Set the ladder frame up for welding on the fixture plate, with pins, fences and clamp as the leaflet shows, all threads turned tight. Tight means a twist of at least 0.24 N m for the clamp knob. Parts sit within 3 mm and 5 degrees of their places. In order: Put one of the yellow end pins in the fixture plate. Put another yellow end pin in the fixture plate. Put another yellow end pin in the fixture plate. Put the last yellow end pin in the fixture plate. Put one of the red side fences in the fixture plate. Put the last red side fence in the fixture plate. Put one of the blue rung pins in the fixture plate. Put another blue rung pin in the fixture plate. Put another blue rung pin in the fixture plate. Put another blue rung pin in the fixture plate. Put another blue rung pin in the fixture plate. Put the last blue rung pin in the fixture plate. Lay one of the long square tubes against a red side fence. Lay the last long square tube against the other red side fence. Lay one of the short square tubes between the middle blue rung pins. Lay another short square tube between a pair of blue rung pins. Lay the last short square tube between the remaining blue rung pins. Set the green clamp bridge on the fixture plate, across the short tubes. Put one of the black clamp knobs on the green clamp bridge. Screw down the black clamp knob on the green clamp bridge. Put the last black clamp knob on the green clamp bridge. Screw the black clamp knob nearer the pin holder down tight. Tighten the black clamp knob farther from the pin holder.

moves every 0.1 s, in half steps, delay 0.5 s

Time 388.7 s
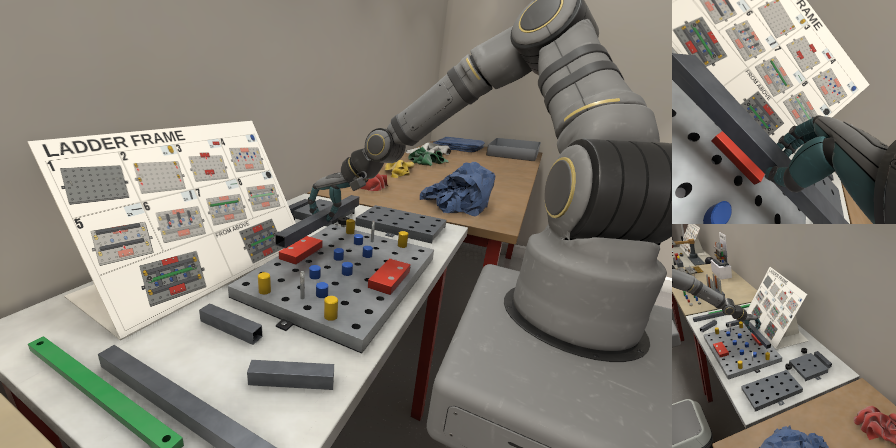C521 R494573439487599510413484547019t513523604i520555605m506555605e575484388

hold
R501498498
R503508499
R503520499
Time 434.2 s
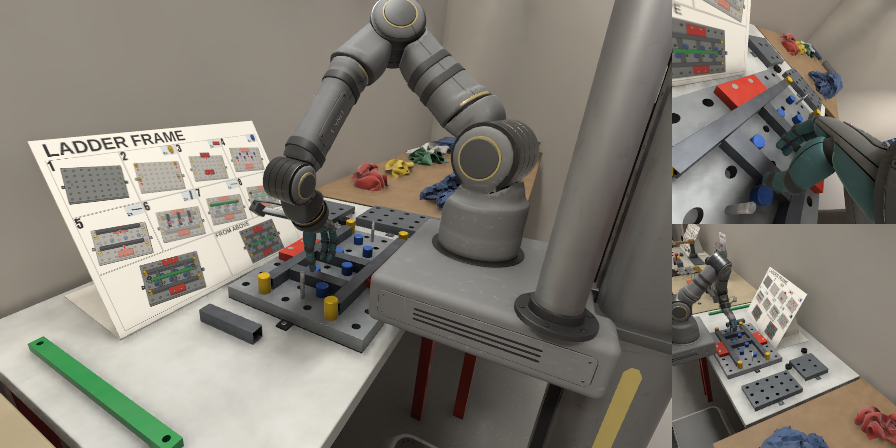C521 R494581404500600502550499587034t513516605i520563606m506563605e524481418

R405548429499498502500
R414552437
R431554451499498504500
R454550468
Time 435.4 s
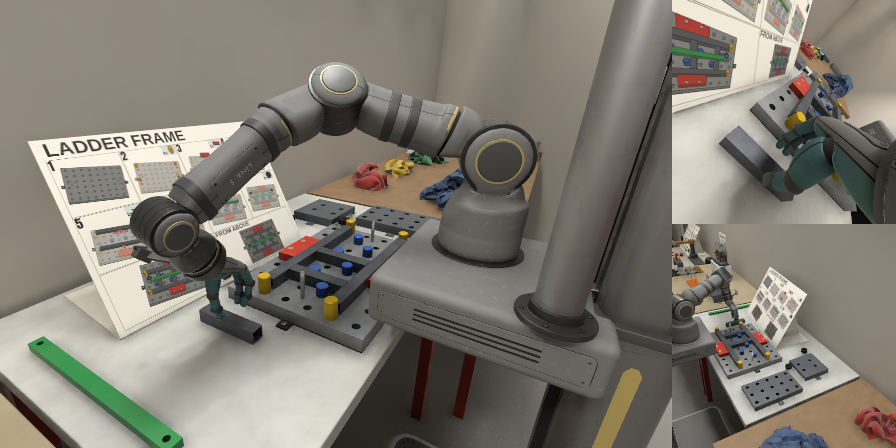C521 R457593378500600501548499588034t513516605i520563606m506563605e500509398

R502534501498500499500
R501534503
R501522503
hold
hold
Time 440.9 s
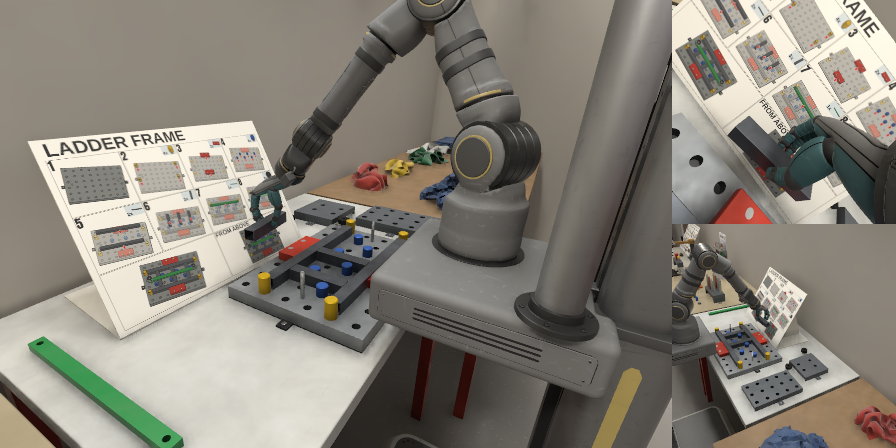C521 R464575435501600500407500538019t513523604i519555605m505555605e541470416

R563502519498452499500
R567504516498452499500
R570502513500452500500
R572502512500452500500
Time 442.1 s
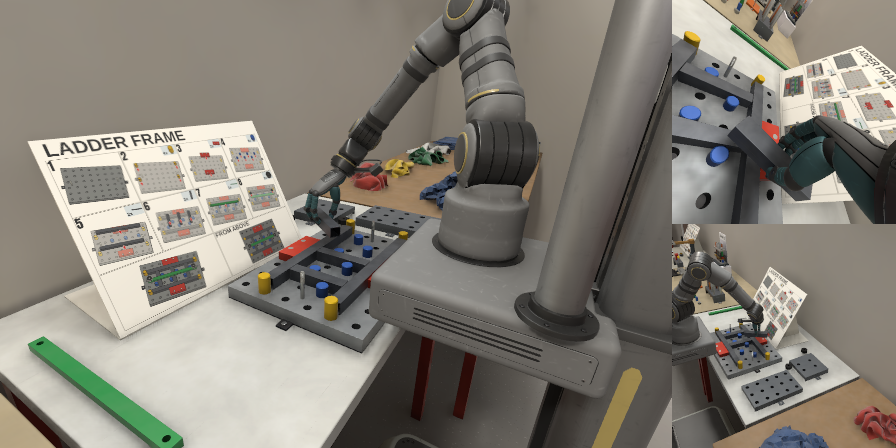C521 R496577446500600501411500453019t513523604i519555605m505555605e560473428

R544520508501464498500
R526524503501472498500
R514524503501482498500
R504516501500490500500
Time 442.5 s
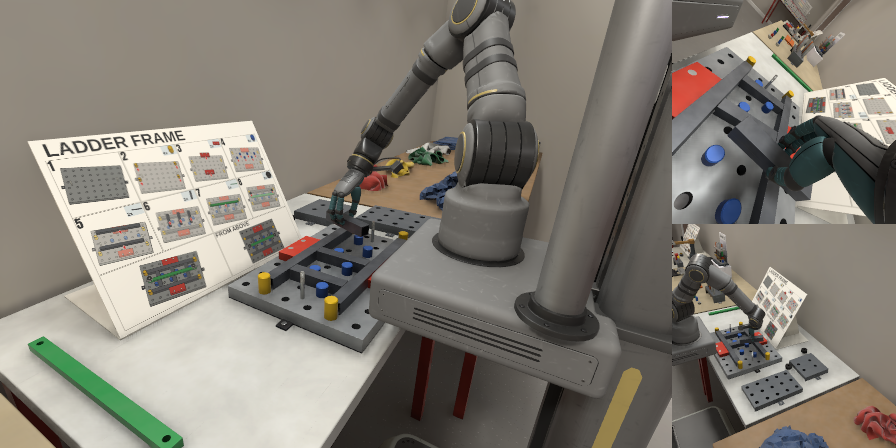C521 R509578448500600501429500430019t513523604i519555605m505555605e563474429

R502508501
hold
hold
hold
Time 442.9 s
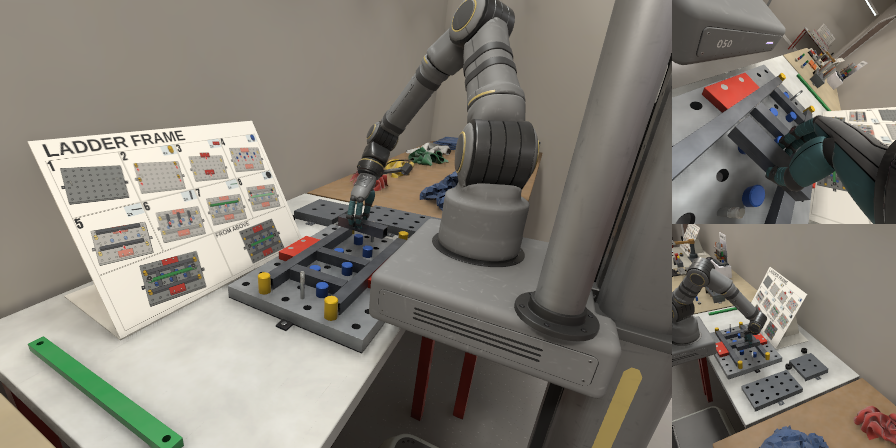C521 R517581449500600501446500416019t513523604i519555605m505555605e564477433

hold
hold
R498498499
hold
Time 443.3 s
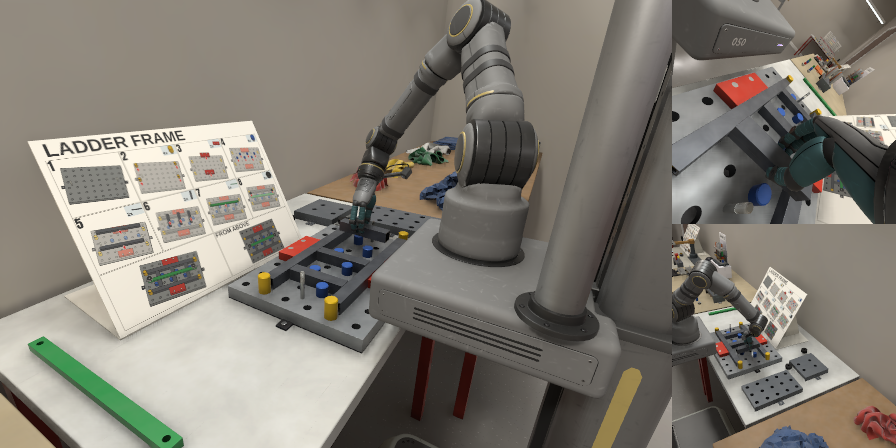C521 R518583449500600501450500413019t513523604i519555605m505555605e564478434

R498500499
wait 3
R500504500499498502500
R500510500501498504500
R500514500502498505500
R500514500
R501512498501500503500
R503508499
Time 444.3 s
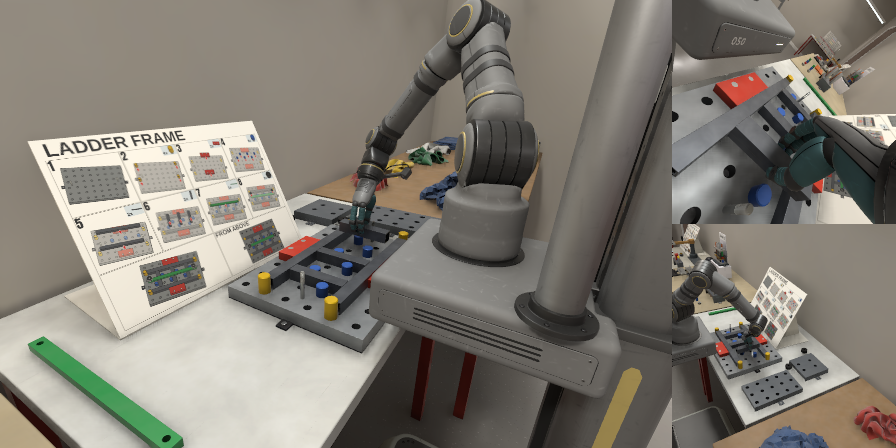C521 R518583449500600501450500413019t513523604i519555605m505555605e563478434

R503506499497500497500
R500508500496500494500
R496510501495500492500
R495512502496500492500
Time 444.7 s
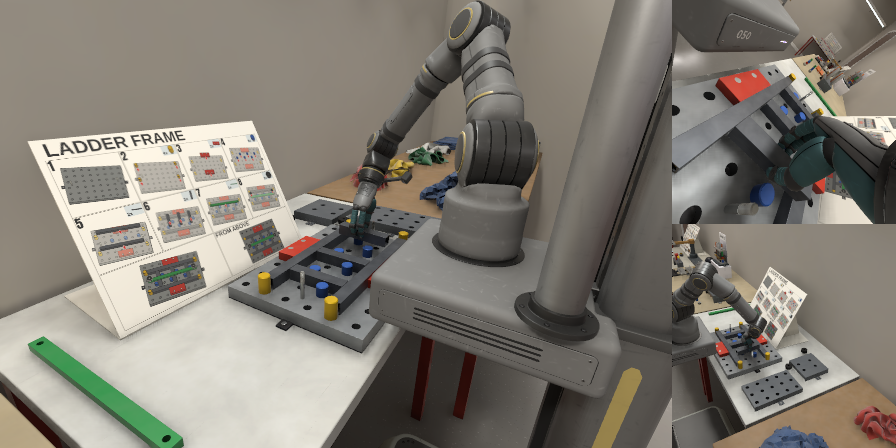C521 R518586449497600502451500413019t513523604i519555605m505555605e564480436

R497508503
R497504501499500497500
R500500500
hold
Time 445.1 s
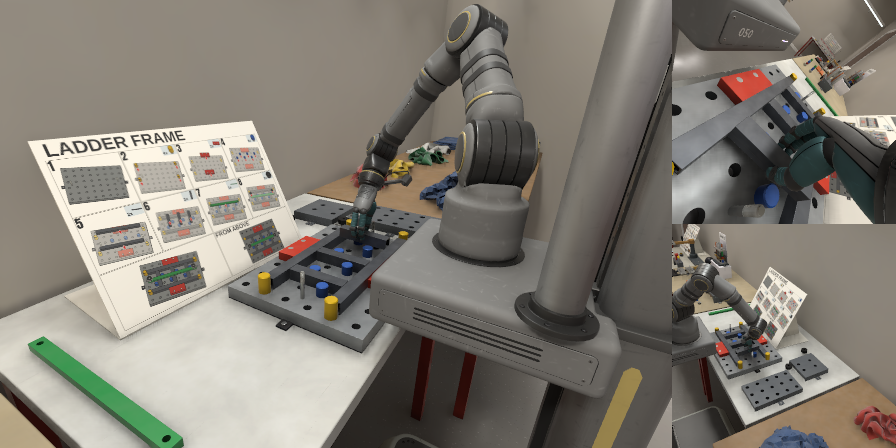C521 R518587449499600500451499413019t513523604i519555605m505555605e564481437

hold
R500510500
R500520500
R499522502
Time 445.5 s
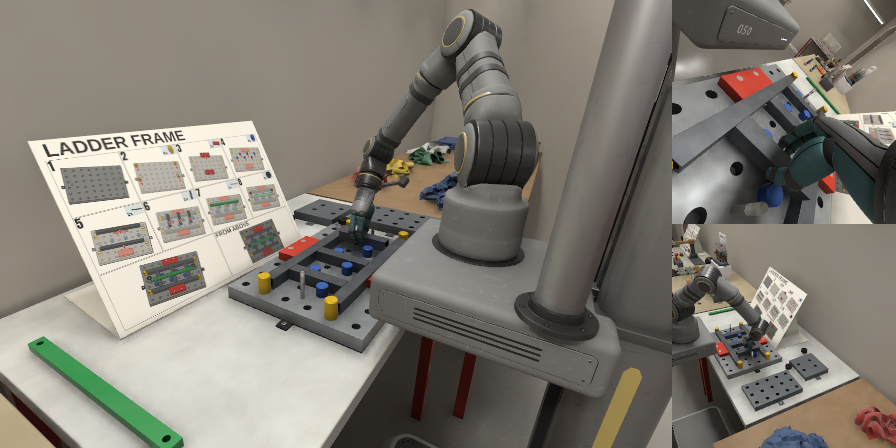C521 R517589449502600498451499413019t513523604i519555605m505555605e562483438

R499516502t501518494i499490497m500492497
R499508502t500506498i500497499m500497499
Rt500499500i500501500m500501500
Rt500499500m500501500
R500500500t500498500i500502500m500502500
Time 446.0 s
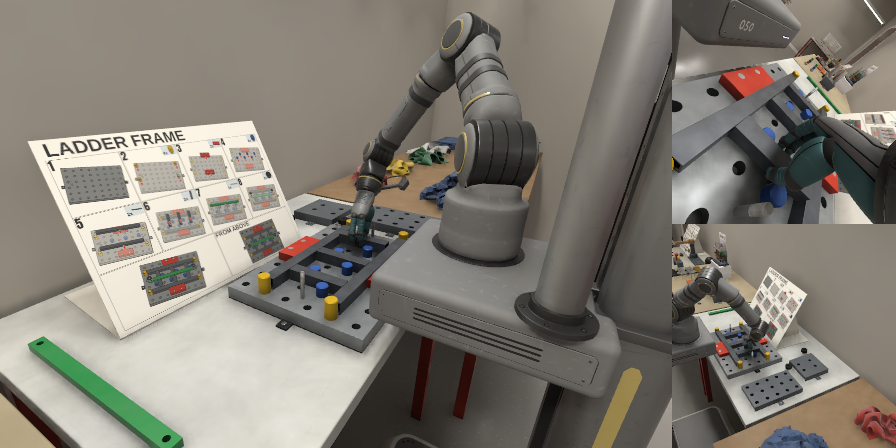C521 R518591449502600498451499413019t513523604i519555605m505555605e562484439

Rt500498500i500502500m500502500
Rt500494500i500506500m500506500
Ri500505500m500505500
Rt500496500
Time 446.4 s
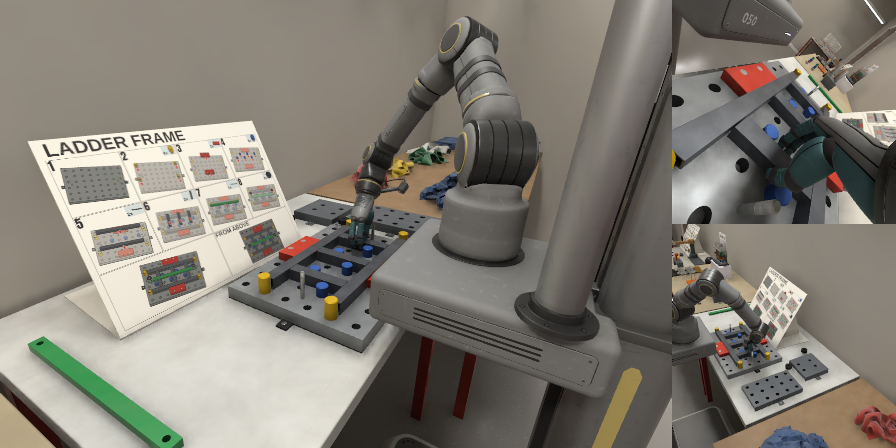C521 R518593449502600498451499413023t512521604i520557605m505557605e562485441

hold
R498498499
R500486500
R498472499t501502500
R492446493t501501500i500499500m500499500
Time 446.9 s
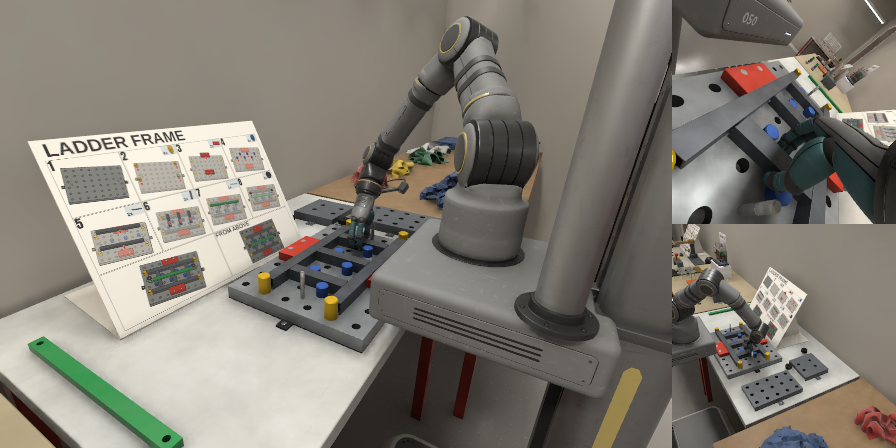C521 R518593449502600498451499413033t512516604i520562605m505562605e562485441

R480430480
R454438451
R428462423
R410488401
R404498395
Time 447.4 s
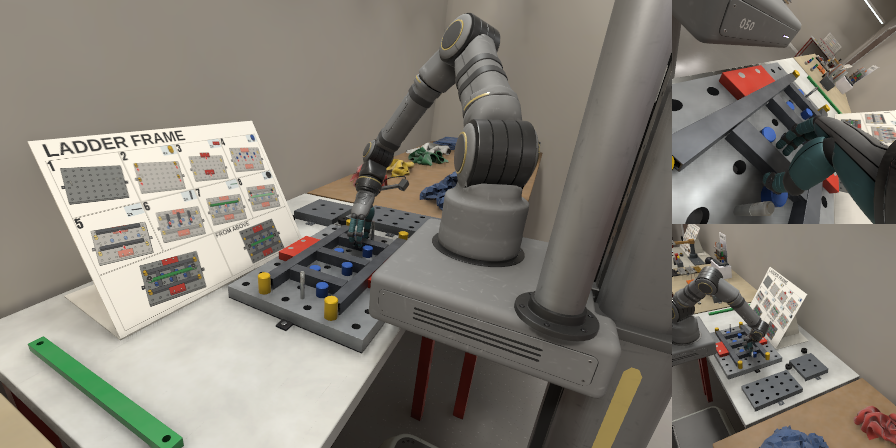C521 R517590449502600498451499413034t512516604i520563605m505563605e562484440

R402502394
R402502394499502502500
R402504396501502503500
R404504395
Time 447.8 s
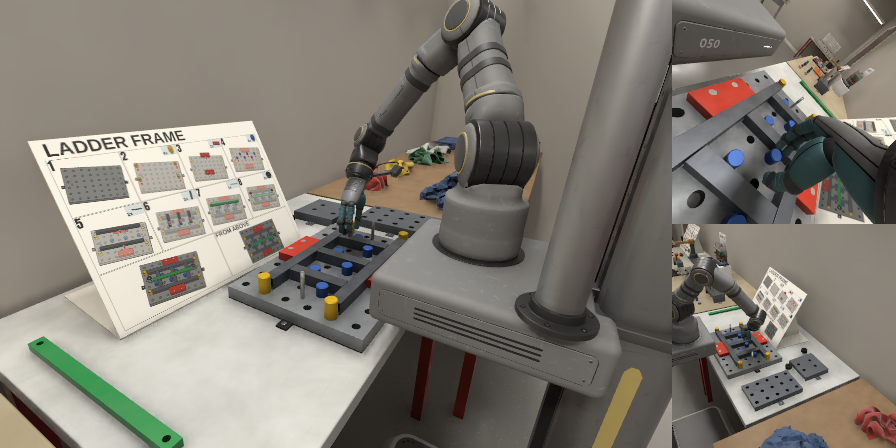C521 R509581440502600499451500413032t513517604i520562605m505562605e560477433

R404504395
R404502395
R402502396
R402502396
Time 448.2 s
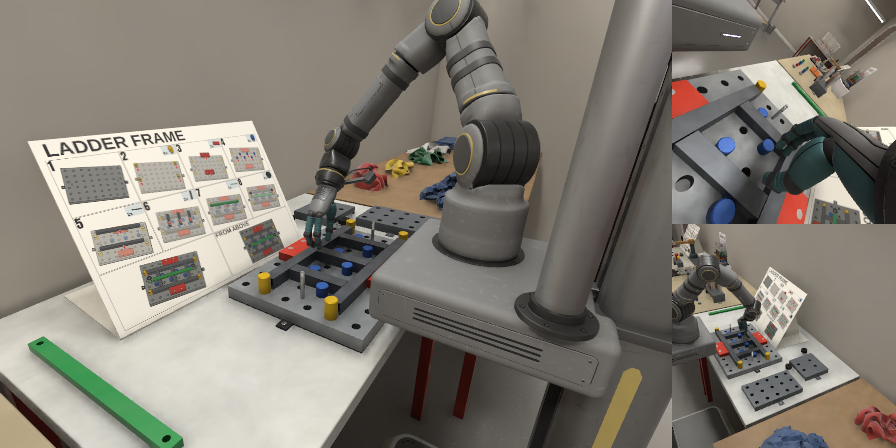C521 R492581422502600499451500413032t513517604i520562605m505562605e552476430

R402504396
R402504396
R402504396
R402502396501500504500e423530438
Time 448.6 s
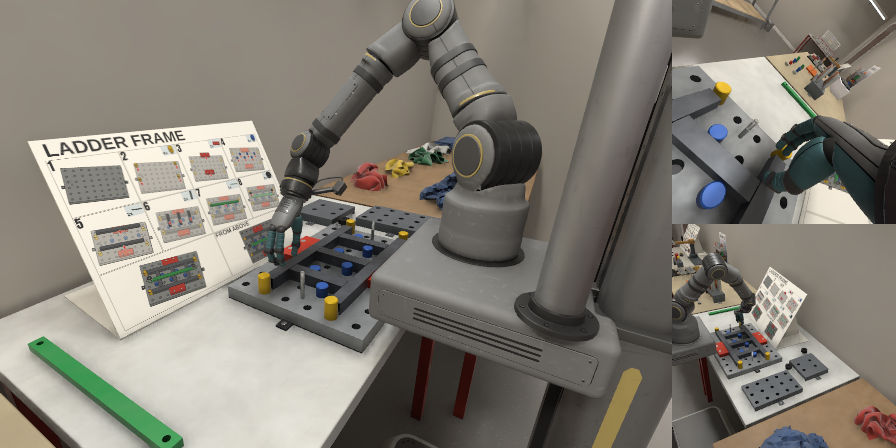C521 R476582404502600499451500413032t513517604i520562605m505562605e541478428

R402502396
R404502397
R404504397
R404504397
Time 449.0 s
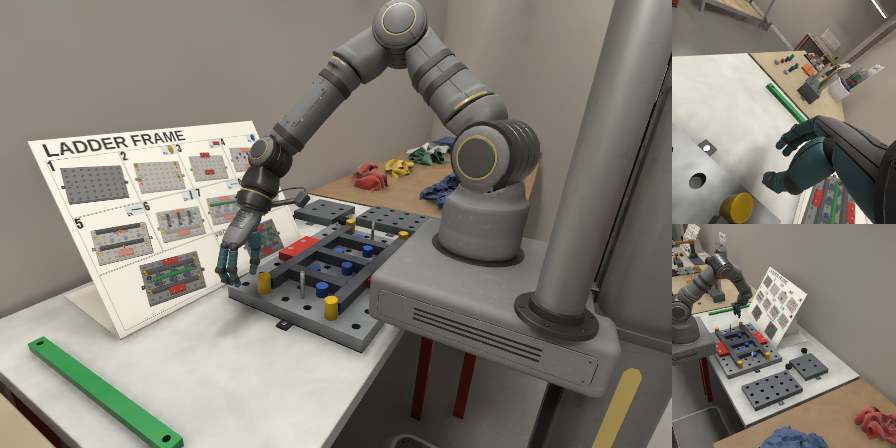C521 R459582385502600499451500413032t513517604i520562605m505562605e527482423

R403510399
R406520402501502503500
R420542416
R437560434
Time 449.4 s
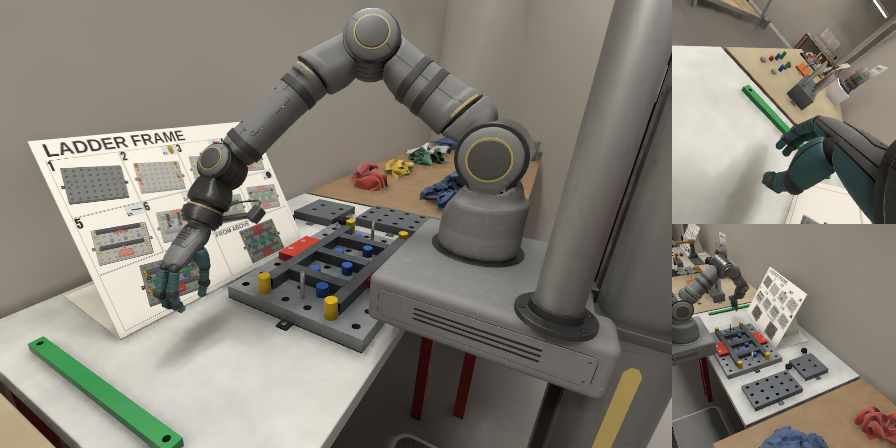C521 R442583367501600499451500413032t513517604i520562605m505562605e514488412

R461562462
R480550484
R492530497
hold
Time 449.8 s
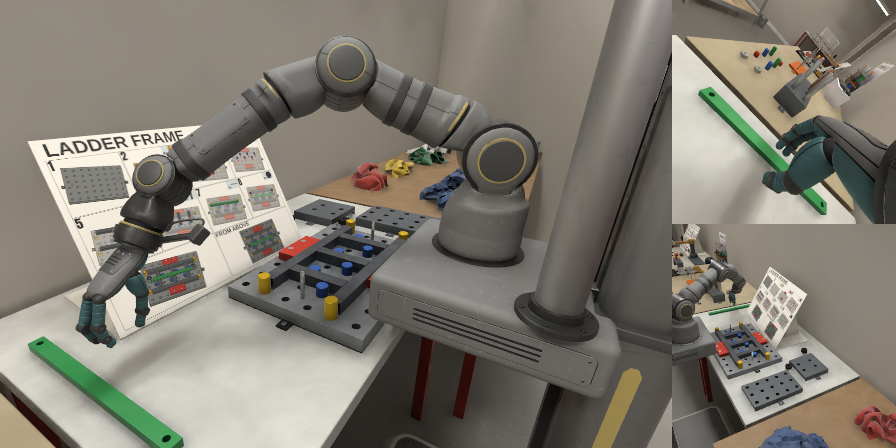C521 R426585349501600499450500413032t513517604i520562605m505562605e503500397

hold
hold
hold
hold
